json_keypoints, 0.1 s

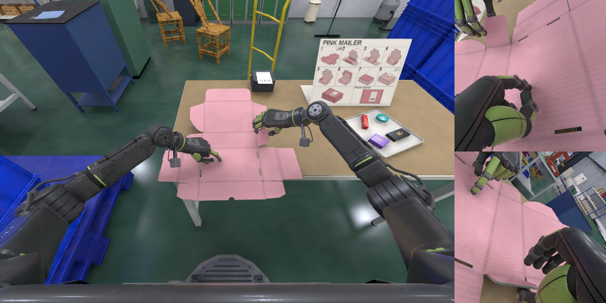R 602 -149 869, 31 20 -93, 21 94 27, 31, tips 15 29 122, 21 73 124, 4 77 124, -12 76 122, -28 78 109. L 498 91 806, 1 -6 -100, -37 93 -6, 0, tips 33 -78 95, 29 -110 121, 6 -40 64, -10 -38 58, -22 -38 54. Base. Head 0 52. Camera 97 -1 1393, 61 0 -79, 0 -100 0
{"right": {"points": [565.0, -172.8, 980.5, 596.9, -172.7, 862.1, 607.7, -124.9, 876.0], "thumb": [15.3, 28.8, 122.2], "index": [20.9, 72.6, 124.3], "middle": [4.3, 76.8, 124.3], "ring": [-12.1, 76.0, 121.6], "little": [-27.9, 77.9, 108.9]}, "left": {"points": [496.3, 98.2, 926.2, 494.3, 100.8, 805.8, 501.8, 82.2, 807.0], "thumb": [33.0, -78.0, 94.5], "index": [28.9, -110.2, 121.2], "middle": [5.8, -40.0, 64.0], "ring": [-9.6, -37.6, 58.5], "little": [-21.6, -37.9, 54.2]}, "base": [0.0, 0.0, 0.000], "head": [-0.002, 0.908]}

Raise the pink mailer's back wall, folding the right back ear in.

{"right": {"points": [560.4, -155.0, 984.1, 590.2, -163.1, 865.5, 601.9, -115.7, 875.7], "thumb": [16.3, 30.8, 122.2], "index": [20.9, 71.6, 124.3], "middle": [4.3, 76.1, 124.2], "ring": [-12.1, 75.8, 121.6], "little": [-27.9, 77.8, 108.9]}, "left": {"points": [495.9, 96.9, 915.4, 491.8, 105.3, 795.3, 499.3, 86.8, 795.4], "thumb": [33.0, -78.1, 95.2], "index": [25.9, -96.8, 125.0], "middle": [5.4, -39.8, 64.8], "ring": [-9.6, -37.7, 58.4], "little": [-21.4, -37.9, 54.1]}, "head": [0.001, 0.907]}
